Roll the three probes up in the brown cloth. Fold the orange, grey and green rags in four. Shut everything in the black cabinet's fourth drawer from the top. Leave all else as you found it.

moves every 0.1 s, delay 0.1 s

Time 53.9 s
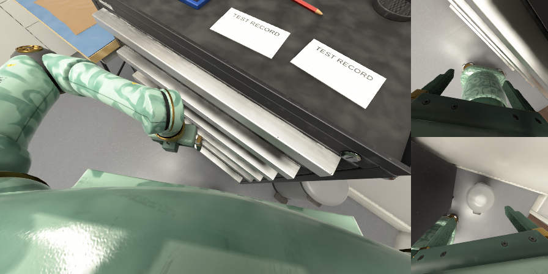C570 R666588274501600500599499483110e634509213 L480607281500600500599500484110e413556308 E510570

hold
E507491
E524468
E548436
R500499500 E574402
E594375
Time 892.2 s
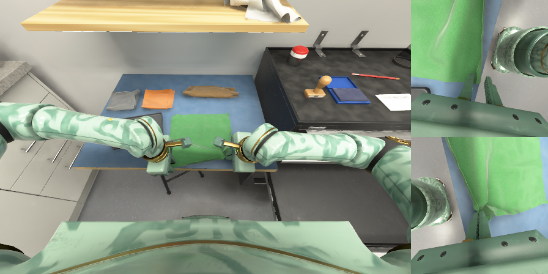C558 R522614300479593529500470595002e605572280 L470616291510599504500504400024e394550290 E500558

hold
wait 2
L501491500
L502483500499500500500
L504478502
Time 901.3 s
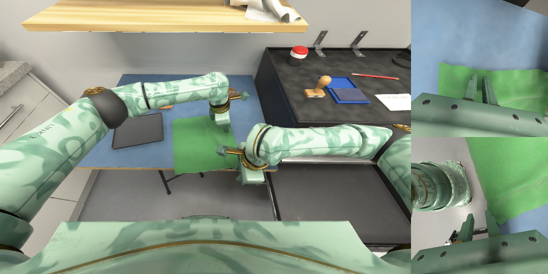C558 R529616284493600500500500600026e605566285 L522617332528596496500496400013e442556304 E500558

hold
R500491501 L499496502500500501503
R499482501500500500504 L497488502500500502508
R499477503 L495481503500499503500
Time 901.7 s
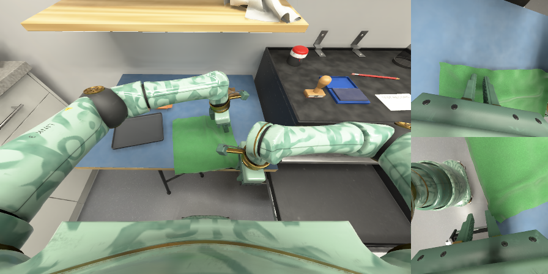C558 R529613284493600500500500600027e605564285 L522616333527596496500496400021e442556304 E500558

R498477504 L491479503501499503503
R498482509501500500500 L485483504501500504500
R498490515 L478489504501500504504
R499494521501500500500 L470492505502500505500
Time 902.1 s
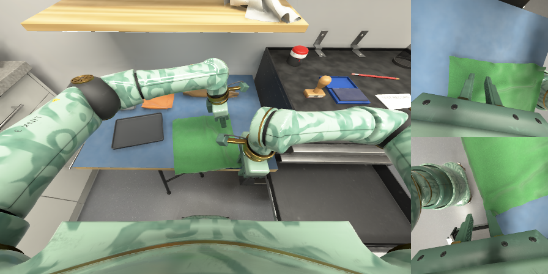C558 R529605287493600501500499600030e604557289 L517608334522598498501498400028e441550306 E500558

R499496525501500500503e499500501 L465493505502500505504
R499497530 L461495505502500505500
R498497532502500500500 L460496505502500504504
R498497533 L462497505502500505500
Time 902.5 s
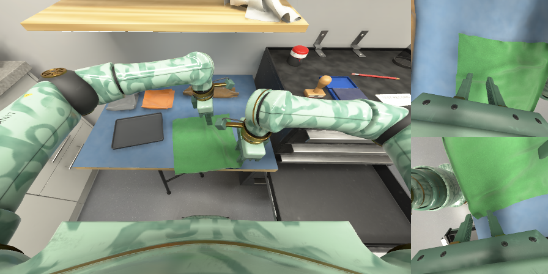C558 R528603298493600502500498600033e603556290 L502606337516599501501501400036e430547306 E500558

R498498532 L465498505502501505500
R499500531501500500500 L469499505501501504500
R498500530502500500504 L474500505501500503500
R497501531 L476500505501500503500
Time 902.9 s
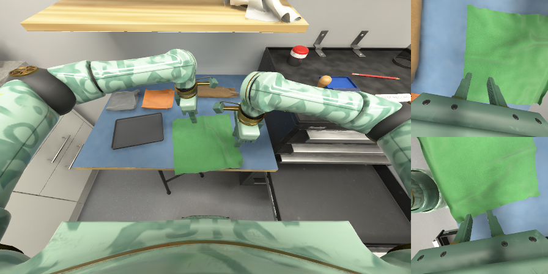C558 R528603312493600503500497600034e601556292 L488605339510599504500504400036e420545304 E500558

R497502531e489506504 L477501505500500503503
R497503531501500500500 L479501505500499502500
R496503532 L481502505500500502504
R495504533 L482503505501500502500
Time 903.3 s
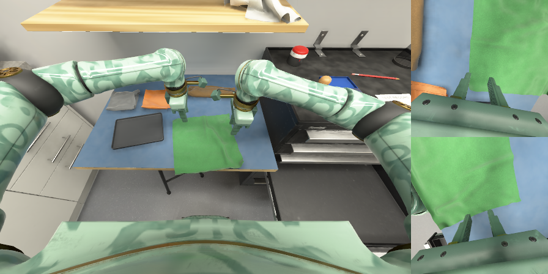C558 R527604326493600504500496600037e596557294 L479606341507600504501504400040e414544302 E500558

R496505533502500500503 L483503505501500503500
R497505526 L487503504
R497503519 L492502503
R498501510 L496501501
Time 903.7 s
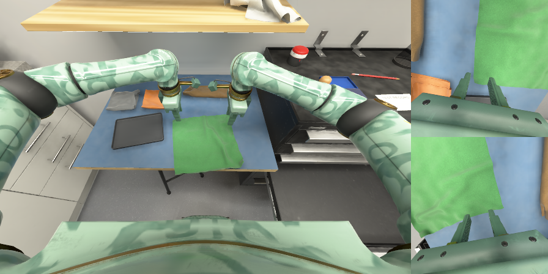C558 R525606338493600504500495600040e590558297 L472607343504600505500505400040e411544301 E500558

hold
hold
hold
hold
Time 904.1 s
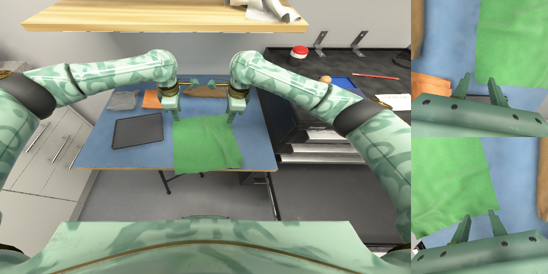C558 R525606340493600505500495600040e588559297 L471607344504600505500505400040e410545301 E500558

hold
Re502496501
Re504485504
Re505474506
Re505470506
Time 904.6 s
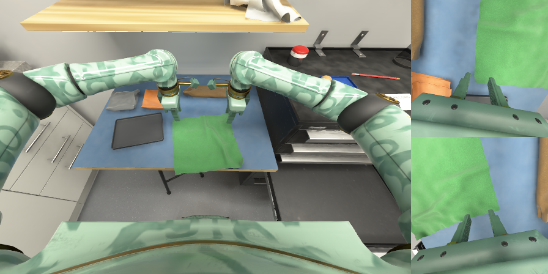C558 R525606340493600505500495600040e589556298 L472607343504600505500505400040e410545301 E500558

Re503470505
Re501470505
Re499472504
hold
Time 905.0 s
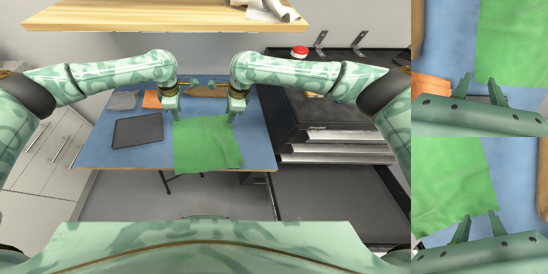C558 R525606340493600505500495600040e590543300 L472607344504600505500505400040e410544301 E500558

hold
R501500499
hold
R500500499
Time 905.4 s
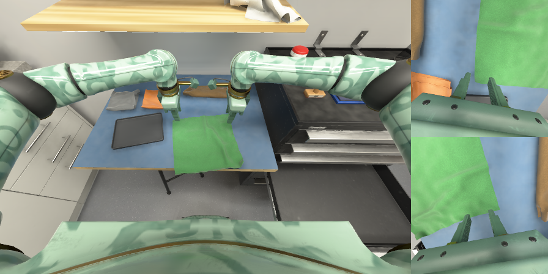C558 R525606340493600505500495600040e590539301 L472607344504600505500505400040e410545301 E500558

R500500500
R500500504500499500500 L498500499500498501500
R500501509499497499500 L495501499499497501500
R499503513498495499500 L492502499498496500500
R499505515498495499497 L491503499498495500497
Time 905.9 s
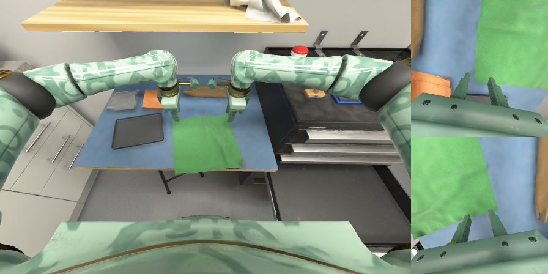C558 R525607342493600504498495600040e589540301 L471608343503600505502505400040e410544301 E500558

R500506514499495499500 L492505499498494500500
R500507512499494498500 L494507499498494500500
R500508510499494498500 L496508499498494500500
R500510508499495499500 L498509500498495500500
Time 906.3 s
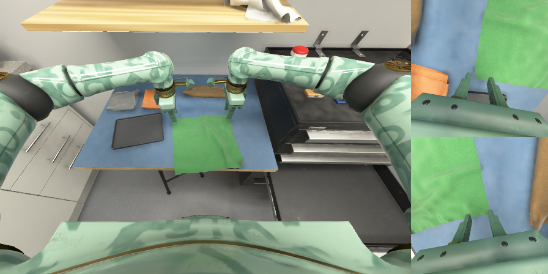C558 R525610348495600501490499599037e583542303 L467610343503600502511502401037e408545300 E500558

R500511506498497499500 L499510500
R500512504 L500511499498499499500
R499511502499500500500 L500510500
R499508501 L500508500499500500500
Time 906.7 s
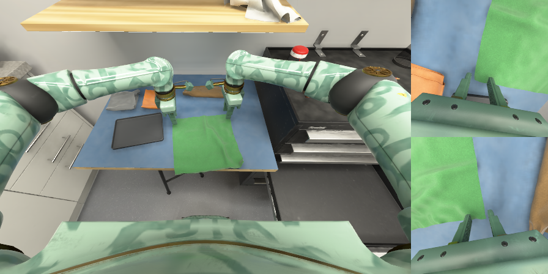C558 R525614351497600498485502599037e579546304 L467614343503600499515499401037e409548300 E500558

L500504500
hold
hold
hold
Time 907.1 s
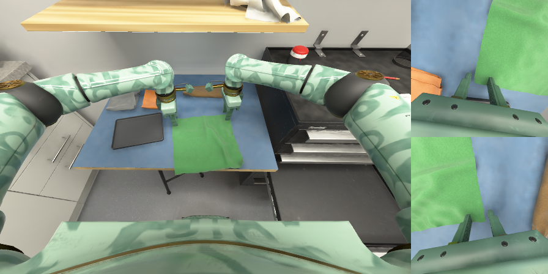C558 R525617351496600497485502599037e578547304 L467617344503600498515498401037e410549300 E500558

R500500499 L500500499
R500501499 L500501499
R500502500 L500502500
R500502500 L500502500
R500502499
L500502499
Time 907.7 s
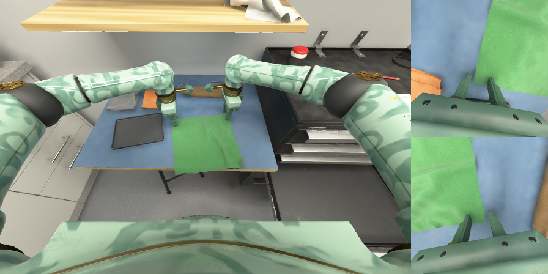C558 R525618351496600497485502599037e578548304 L467617344503600498515498401037e410549300 E500558

R500502500
R500502500
hold
hold
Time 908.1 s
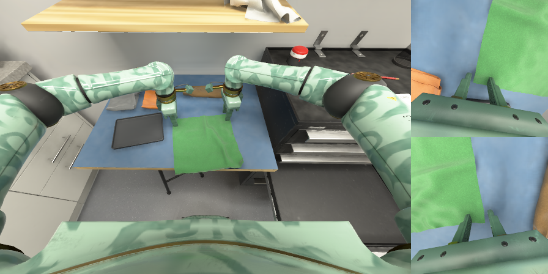C558 R525618351497600497485502599037e577548304 L467618344503600498515498401037e410550300 E500558

R500502499500500500494 L500502499500500500495
R501501498 L501502498500501499500
R501501497500500499494 L501502497500501499492
R501501497 L500502496
R500502497499500500495 L500502497500500500495
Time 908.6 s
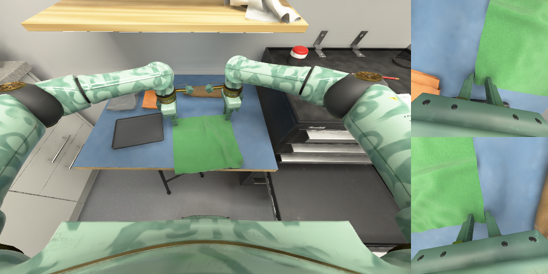C558 R525618350497600497485503599026e578548304 L467618343504600498514497401026e410550300 E500558

R501501496 L500502496499500500500
R501501497499500500496 L500502497499500500495
R501502496 L500502496
R500502497499500500496 L500502496499500500497
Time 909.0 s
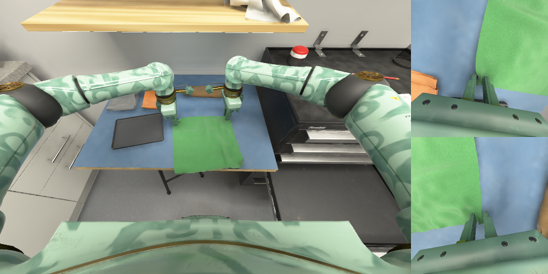C558 R525618349497600496485504599016e578548304 L467617342504600497514496401015e409550300 E500558

R501501496 L500502496
R501502497499500500494 L500502497499500500494
R501502496499500500494 L500502496499500500494
R501502496 L500502496
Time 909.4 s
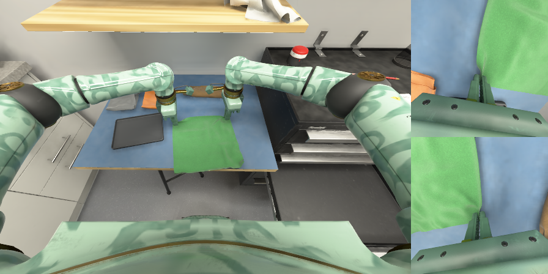C558 R525618348497600495485505599004e579548304 L467617341504600496514495401004e409550300 E500558

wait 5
L501502498
hold
hold
hold
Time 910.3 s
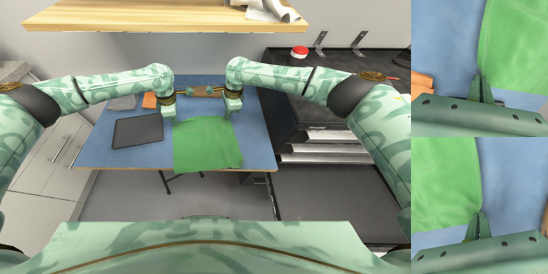C558 R525618347497600495485505599004e579547303 L467617340504600496514495401004e409550299 E500558

R500499499502500501500 L500499499503500499500
R500496500505500502500 L500497500505499499500
R500495501507500502500 L500496501507499499500
R500495503508500502500 L499495503508500500500
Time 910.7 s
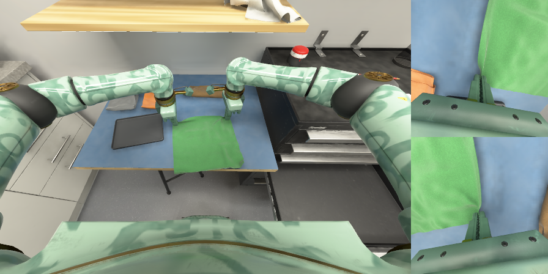C558 R525617347496600499485500599003e581547303 L467617340505600501515500401003e407549299 E500558

R499496506507500502500 L499497505508500500500
R498497508506500502500 L499498507507500500500
R498498511506500502500 L499499510506500500500
R498499513506500502500 L498498512506500500500
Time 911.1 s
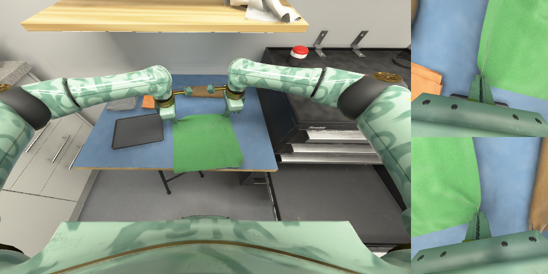C558 R525615350493599509485490598003e584547302 L467616343505599512515511402003e405549297 E500558

R498499512505500502500 L499499511505500500500
R498499509504500501500 L499499508504500500500
R499500505 L500499505
hold
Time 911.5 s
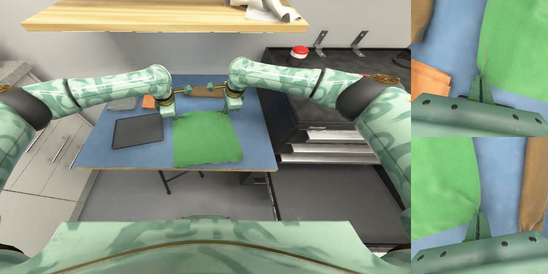C558 R524615355491598516485483597003e584548302 L466615347505598518515517403003e405550297 E500558

hold
L500500499
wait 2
R501496498501500501500 L500496498501500500500
R501492497502500501500 L500492497502500500500
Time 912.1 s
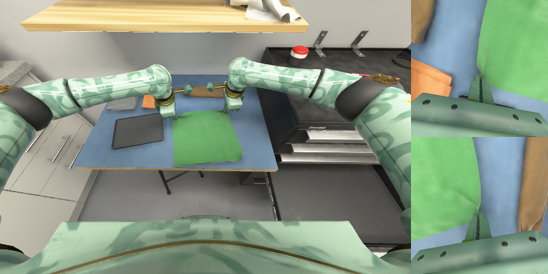C558 R524615355491598516485483597003e584548302 L467615347505598518515517403003e405550297 E500558

R501488495503500501500 L500488495504500500500
R501485493504499502500 L501486493504500500500
R501485492504499502500 L501485491504500500500
R501486491503500502500 L502485491504500500500
